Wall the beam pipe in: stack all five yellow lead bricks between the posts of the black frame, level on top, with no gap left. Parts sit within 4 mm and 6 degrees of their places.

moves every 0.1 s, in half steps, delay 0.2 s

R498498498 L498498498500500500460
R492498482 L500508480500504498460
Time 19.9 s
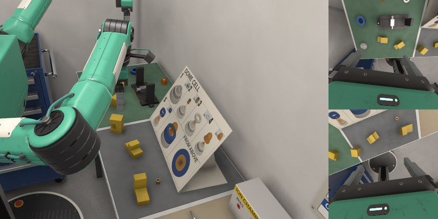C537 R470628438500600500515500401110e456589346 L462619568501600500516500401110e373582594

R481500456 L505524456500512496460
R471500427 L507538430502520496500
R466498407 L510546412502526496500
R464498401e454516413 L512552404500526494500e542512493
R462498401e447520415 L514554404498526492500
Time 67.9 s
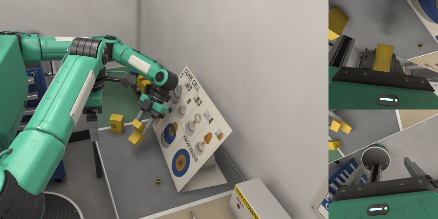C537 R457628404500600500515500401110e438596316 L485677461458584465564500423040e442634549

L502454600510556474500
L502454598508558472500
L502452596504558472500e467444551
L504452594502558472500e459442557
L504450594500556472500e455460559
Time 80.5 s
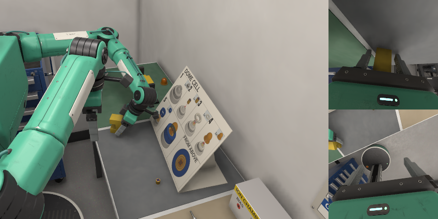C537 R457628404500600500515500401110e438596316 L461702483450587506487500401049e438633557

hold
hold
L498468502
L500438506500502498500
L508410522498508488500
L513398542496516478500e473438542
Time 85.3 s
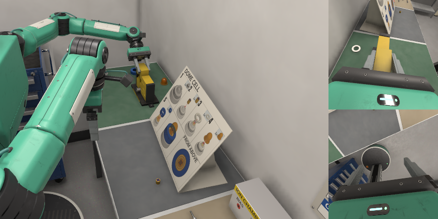C537 R457628405500600500515500401110e438596316 L484673559532550420407500463040e372637604

L496500500
L496502500502500502500
L496500500
L496500500
L496502500
L496502500
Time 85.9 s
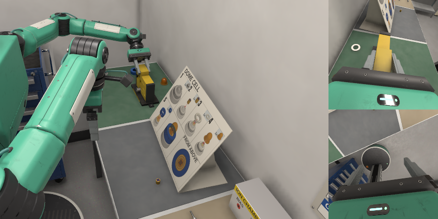C537 R457628405500600500515500401110e438596316 L484675559531551420407499463040e373637604

L496502502
L496500502
L496500502
L496502500
L496502500
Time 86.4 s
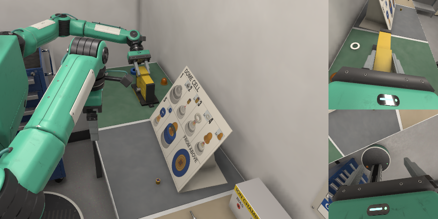C537 R457628405500600500515500401110e438596316 L484678559531551420407499463040e373638604

L496502500
L496502502
L496500500
hold
L496496500502500500500
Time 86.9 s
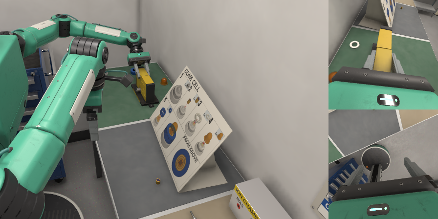C537 R457628405500600500515500401110e438596316 L484681559531550420407499463040e373639604

hold
hold
L498498498502500502514
L498496496
hold
hold
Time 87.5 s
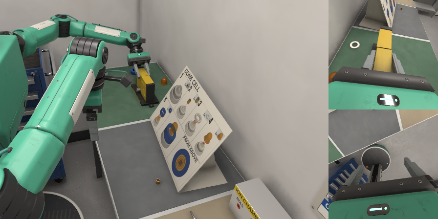C537 R457628405500600500515500401110e438596316 L484680559532550420407500463053e373639604

hold
hold
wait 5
L498500500
hold
L498498498
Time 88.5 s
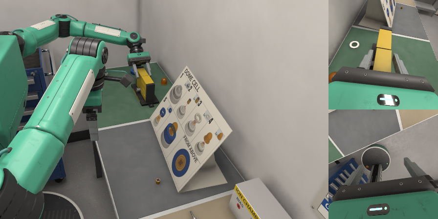C537 R457628405500600500515500401110e438596316 L484681559531551420407499463054e373639604

hold
L498492498
L498468498
L494440494
L480420482
L465412469500500498526e472472508
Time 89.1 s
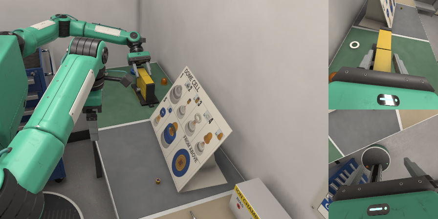C537 R457628405500600500515500401110e438596316 L484678559531551420407499463054e373639604

L447424453e460470509
L433442441500500500500
L425456433
L427458435
L439468445
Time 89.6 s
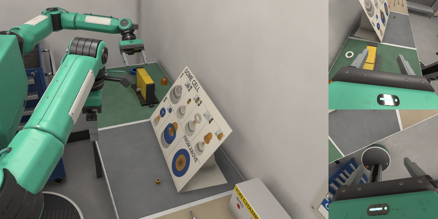C537 R457628405500600500515500401110e438596316 L471658548532551420407500463080e359631607

L455476459
L474486476
hold
L498498498
hold
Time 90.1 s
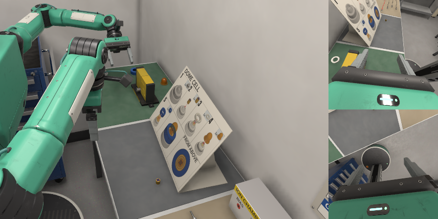C537 R457628405500600500515500401110e438596316 L460652537532551420407500463080e352629607

hold
hold
hold
hold
hold
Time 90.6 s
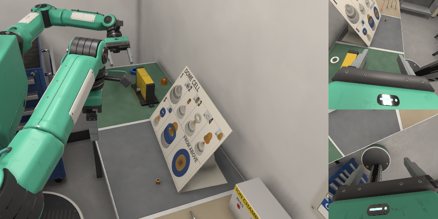C537 R457628405500600500515500401110e438596316 L460652537532551420407500463080e352629607

hold
hold
hold
hold
hold
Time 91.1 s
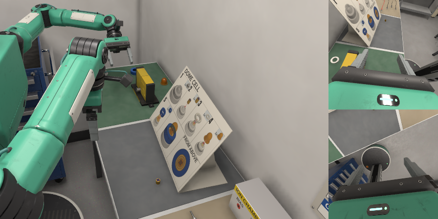C537 R457628405500600500515500401110e438596316 L460652537532551420407500463080e352629607

done
